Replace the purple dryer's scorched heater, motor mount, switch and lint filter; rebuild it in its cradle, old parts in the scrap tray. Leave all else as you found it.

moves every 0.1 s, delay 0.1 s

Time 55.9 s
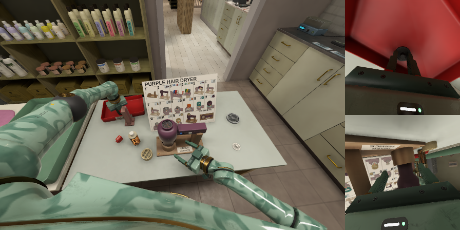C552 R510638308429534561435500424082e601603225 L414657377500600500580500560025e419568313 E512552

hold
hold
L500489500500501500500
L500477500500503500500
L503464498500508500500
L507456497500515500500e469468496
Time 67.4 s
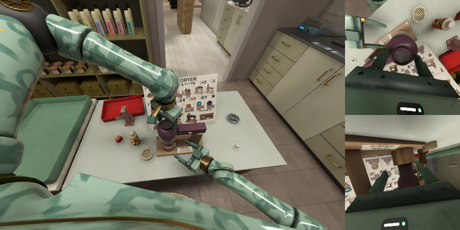C552 R510638308429534561435500424082e601603225 L495605320500600501429499571069e430518320 E512552

L500500500500534500500
L500500500500518500500
L500499499500506500460
L500499499500501500460
L500500500500500500460
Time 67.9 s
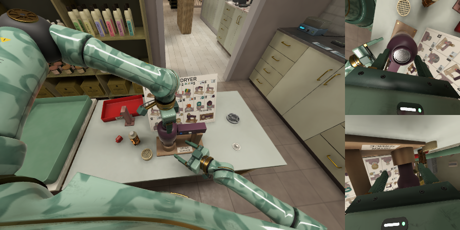C552 R510638308429534561435500424082e601603225 L495605320500600500472500596050e428522321 E512552

L500500500500499500490
L500500500500497500490
L500500500500487500490
L500500500500475500500
L500500500500462500500
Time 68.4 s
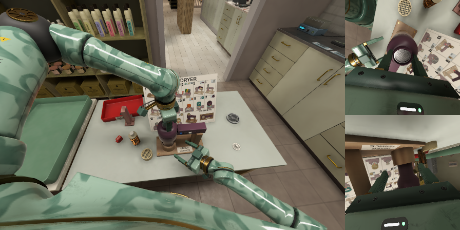C552 R510638308429534561435500424082e601603225 L495605320500600500460500592050e429521321 E512552

L499500500500452500500
L500499500500447500500
L500499500500446500500
L499499500500445501500
L499499500501445501500
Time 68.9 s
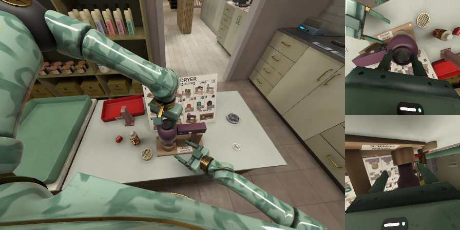C552 R510638308429534561435500424082e601603225 L495605320500600500403500526050e433513320 E512552

L499499500501446501500
L499499500501449500500
L499499501500456500500
L499498500500466501500
L499493500501481501500
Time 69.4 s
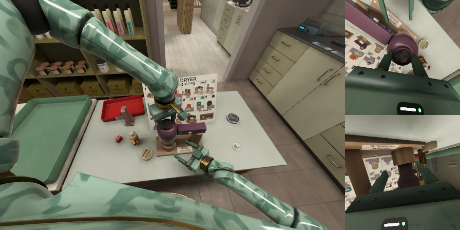C552 R510638308429534561435500424082e601603225 L496604320501600500420501440050e438506317 E512552

L499489500
L500492499
L500496499
hold
hold
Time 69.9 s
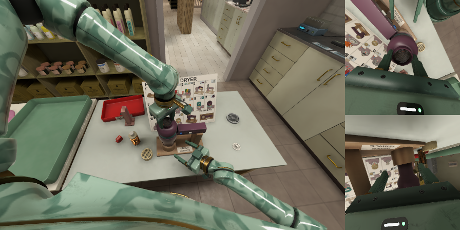C552 R510638308429534561435500424082e601603225 L495601320500600501427501432050e438503316 E512552

hold
L500490500
L499481500
L496480500499501500500
L492484501499502500500
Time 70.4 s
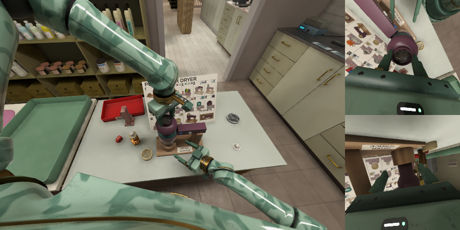C552 R510638308429534561435500424082e601603225 L495595320500600501426501432050e435500314 E512552

L480486504500504500500
L467487507500507500500
L456491509500510500500e451508491
L449496510500513500500e440523490
L447504511500515501500e436538489
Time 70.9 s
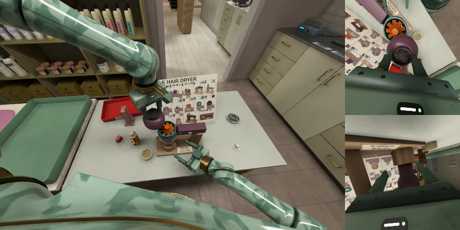C552 R510638308429534561435500424082e601603225 L479590324501600501419501442050e420500311 E512552

L447509511500516501500e442542485
L448514511500517501500
L449518511500518500500e458534477
L451522510500518500500e463536476
L451525510501519501500e468532475
